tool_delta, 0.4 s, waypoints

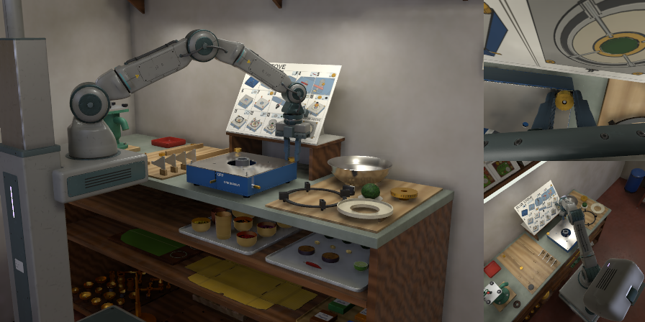R 172 418 1803, -1 100 0, 88 1 -47, 25. Base. Camera 508, 0 23 97, 100 0 0

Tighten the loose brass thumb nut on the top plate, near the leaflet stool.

R500499500500499549475 B500500500
